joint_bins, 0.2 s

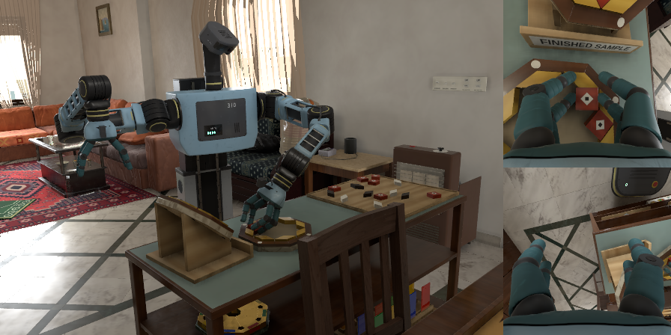R joints 129 98 -103 113 -85 116 106, 337 -464 1061, 0 0 -100, 0 100 0, 112, tips 19 -66 131, 19 66 131, -19 66 131, -19 -66 131. L joints 83 14 -102 70 -58 48 -124, 510 -92 870, -8 -63 -77, -94 -20 26, 30, tips 19 23 131, 19 -23 131, -19 -24 132, -19 23 131. Torso joints 673. Base. Camera 1610 -652 1342, -87 44 -24, 46 89 -4

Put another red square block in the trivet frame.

128 128 128 128 128 128 128 255 128 128 128 128 128 128 128 128 128 128 128 128 128 128 128 128 128 128 128 94 128 133 128 128 123 128 128 123 128 128 133 128 128 128 128 128
